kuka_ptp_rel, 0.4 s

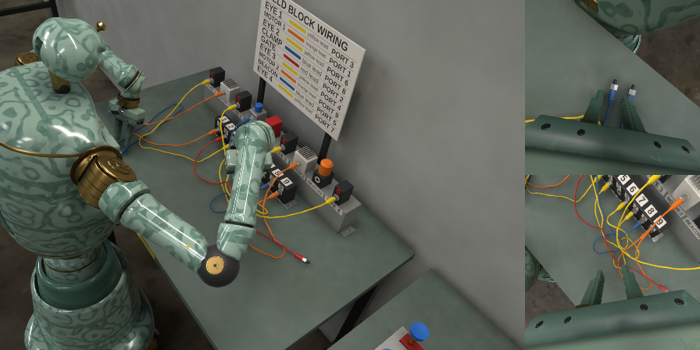R joints 60 68 -20 121 148 -133 33, 415 -317 1073, 17 30 -94, 89 -46 2, 32. L joints 78 50 -81 138 128 -107 -34, 270 149 910, -31 -14 -94, -43 91 0, 32. Torso joints 286. Base. Camera -129 -950 1937, 49 50 -71, 79 -60 12

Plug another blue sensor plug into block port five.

R: PTP_REL {A1 0.08, A2 -0.05, A3 -0.07, A4 0.00, A5 0.01, A6 -0.05, A7 0.08}
L: PTP_REL {A1 -2.35, A2 0.09, A3 -0.34, A4 -0.53, A5 -2.76, A6 0.31, A7 -1.80}
